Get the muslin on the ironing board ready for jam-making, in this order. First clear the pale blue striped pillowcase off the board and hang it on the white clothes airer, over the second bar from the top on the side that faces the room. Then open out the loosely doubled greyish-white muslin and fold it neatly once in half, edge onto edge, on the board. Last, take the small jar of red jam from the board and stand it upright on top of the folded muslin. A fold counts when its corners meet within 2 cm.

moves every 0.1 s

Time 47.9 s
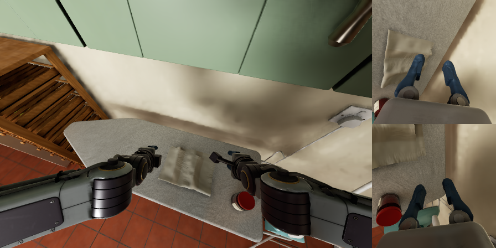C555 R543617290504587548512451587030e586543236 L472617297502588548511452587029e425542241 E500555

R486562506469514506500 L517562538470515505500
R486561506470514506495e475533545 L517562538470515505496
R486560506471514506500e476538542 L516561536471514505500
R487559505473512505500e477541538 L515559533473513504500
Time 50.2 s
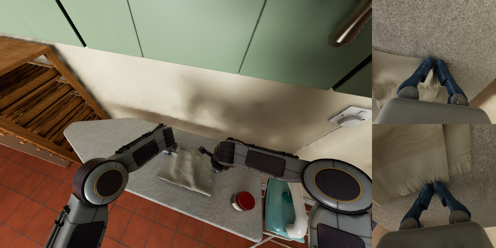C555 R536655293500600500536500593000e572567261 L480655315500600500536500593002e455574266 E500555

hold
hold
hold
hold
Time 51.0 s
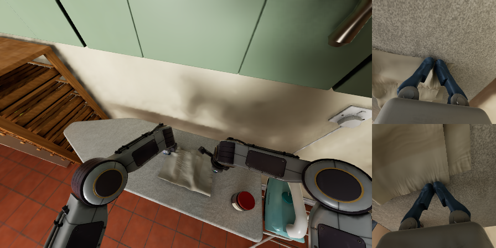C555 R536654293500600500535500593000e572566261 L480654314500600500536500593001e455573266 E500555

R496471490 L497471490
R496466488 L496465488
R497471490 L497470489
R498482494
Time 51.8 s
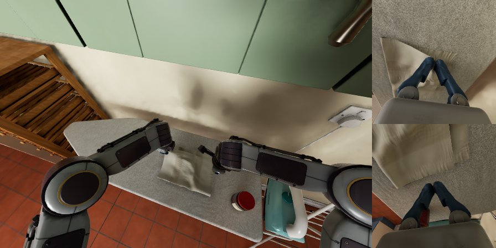C555 R535643289500600500536500593000e574559257 L478643310500600500536500593001e451563263 E500555

hold
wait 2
R500500500500500500522
hold
hold
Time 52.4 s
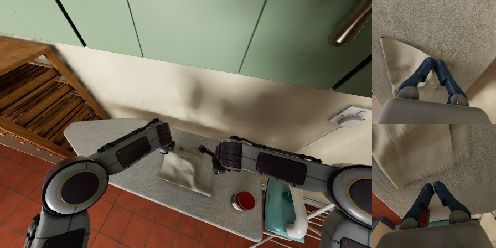C555 R535643289500600500536500593005e574559257 L478643310500600500536500593001e451564263 E500555

hold
hold
hold
R500502501
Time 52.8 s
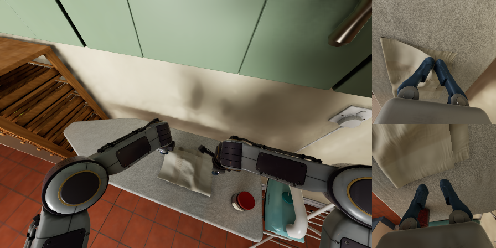C555 R535643289500600500536500593022e574559257 L479643310500600500536500593001e451564263 E500555

R500512505
R501522511
R502528513
R502528513e494521512
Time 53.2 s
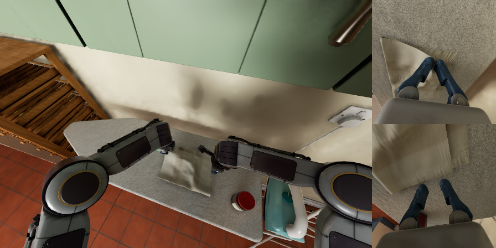C555 R535649292500600500536500593022e572562259 L478643310500600500536500593001e451564263 E500555

R501523509
R501517504
R501510501
hold
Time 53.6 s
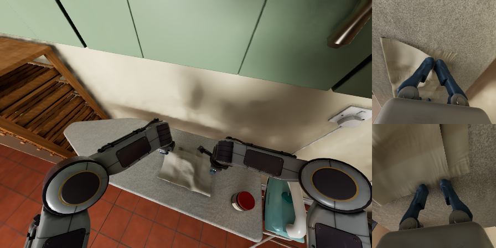C555 R535656294500600500535500593022e571567262 L479643310500600500536500593001e451564263 E500555

hold
R500501500
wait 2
R500501500500500500490
R500501500500500500490
R500501500500500500490
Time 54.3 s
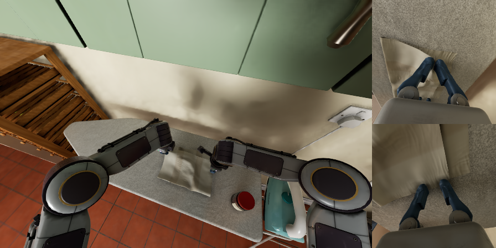C555 R535656294500600500535500594019e571567262 L479643310500600500536500593001e451564263 E500555

R500501500500500500490
R500501500500500499493
R500500500500500499494
hold
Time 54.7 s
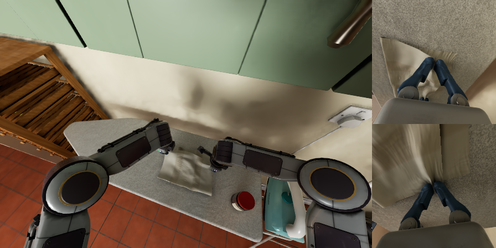C555 R535656294500600500535500594002e571567262 L478643310500600500536500593001e451564263 E500555

hold
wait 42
R499494498
R498482494
R497471491
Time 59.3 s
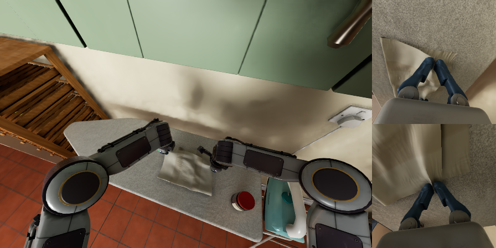C555 R535654293500600500535500594002e571566261 L478643310500600500536500593001e451564263 E500555

R497466488
R497471490
R498482494
R499492497
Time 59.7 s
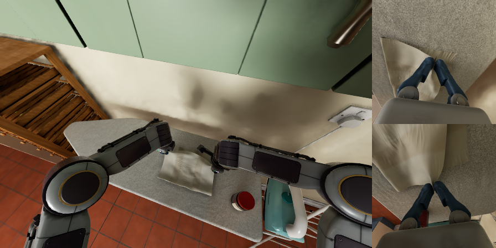C555 R534644290500600500536500593002e572559258 L478643310500600500536500593001e451564263 E500555

hold
hold
hold
R495480487501500503500 L495481485499499498500
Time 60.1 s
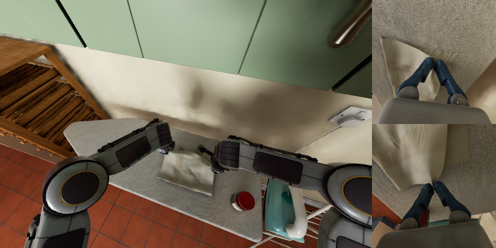C555 R534643289500600500535500593002e572559257 L478643310500600500536500593001e451564263 E500555

R490460473502499505500 L491461471498498495500
R487445462502498507500e525474472 L487445460498498493500
R486442458502497507500 L486441456497498493500
R486441457502498507500 L486440454497498493500
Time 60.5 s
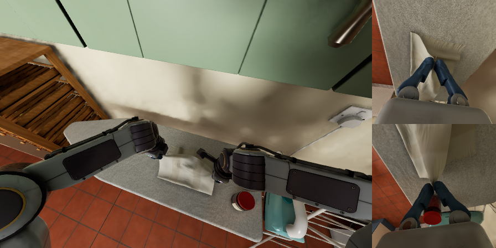C555 R529625277492600503533499594002e579551249 L474625297508600499533499594001e437552255 E500555

R486441457501498506500 L486441454496498494500
R486441456501498506500 L486441454496499494500
R486441456501499505500 L486441454496499495500e467479459
R486442456501499505500 L486441453497499495500e470483458
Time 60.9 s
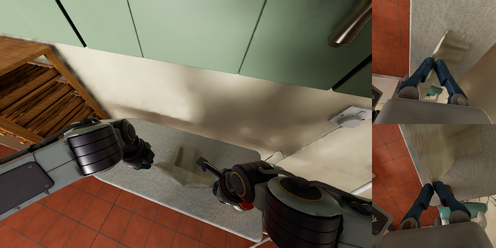C555 R524605263485599506532499595002e585543237 L469605282515599496532499595001e424542242 E500555

R485442455500500505500 L485441453497500495500
R485442455500500505500 L486441453497500495500
R485442455500500505500 L486442453497500496500
R486444457500500504500e498488475 L486444455497500496500
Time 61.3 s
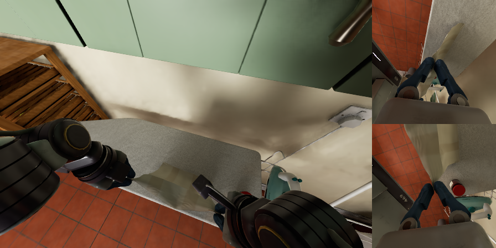C555 R519585248480598508532499595002e587538226 L464585267520598494531499595001e416537226 E500555

R487451460500499504500e494490484 L488451459498500496500e499489466
R491471472e495495495 L492471472e498496482
R496495487499499500500e498500504 L497495487499500500500e495502497
R502523506499500498500e501507515 L502523505499501503500e492507511
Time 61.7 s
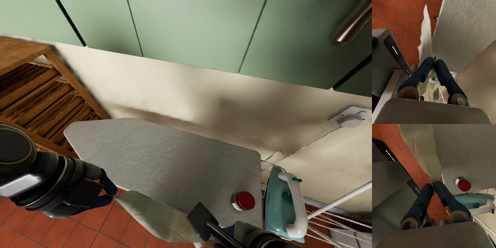C555 R517577240478597508531500595002e585535222 L462577258522597493531500595001e414535218 E500555

R507542519499500496500e503511523 L505542519501500504500e491512524
R510552529499500495500e502513526 L509551529503500504500e494515532
R512553534501500494500e499513526 L511553534505499504500
R514551539503501493500e496511523 L512551540507499503500
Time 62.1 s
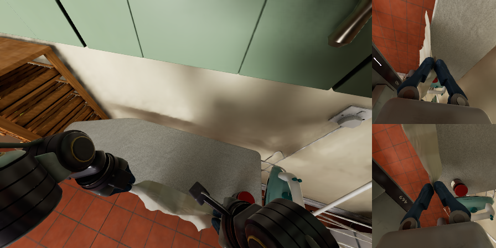C555 R520594249484598507532498595002e586539230 L465594268517599495531499595001e413539228 E500555

R516548543505501493500e493508520 L513548544508499502500
R517545547506501493500 L515545548510499501500
R517543550507501493500 L516543550511499501500
R518542551508501493500 L516542551512499501500
